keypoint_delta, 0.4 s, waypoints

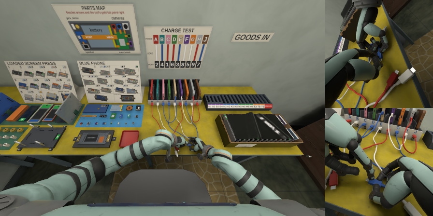R 157 644 223, -57 82 7, 11 0 99, 2, tips 15 29 90, 16 50 92, 6 37 53. L 91 627 219, -3 99 10, -94 0 -34, 0, tips 28 -66 79, 24 -93 101, 5 -34 54. Base. Head 0 49. Camera 1442, 0 79 62, 100 0 0

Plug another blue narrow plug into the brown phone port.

R500501500501501505499501496t502516491i503483489m500500500 L494481500499499500499499500t500500500i500501501m500499500 B500500500
